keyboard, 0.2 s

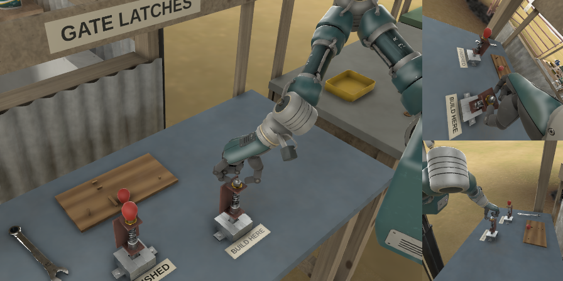R 94 682 720, 0 100 1, -100 0 4, 18, tips 17 24 107, 17 70 108, 7 44 72, -10 40 62, -22 39 56. Base. Camera 837, 3 61 79, 100 -5 0

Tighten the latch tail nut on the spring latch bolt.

> f1 s1 q19 x1 middle 0 -1 2
